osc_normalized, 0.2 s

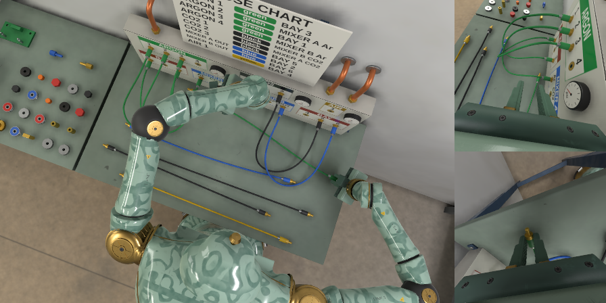R 478 -300 856, 21 27 -94, -97 16 -17, 15. L 561 202 1030, -1 64 -77, 100 1 -1, 28. Base. Camera 254 35 2072, 15 5 -99, 35 -94 0

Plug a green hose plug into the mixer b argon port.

[-0.241, -0.038, -0.008, 0.001, -0.001, -0.067, 1.00, 0.000, 0.000, 0.000, 0.000, 0.000, 0.000, 0.50, 0.000, 0.000, 0.000]
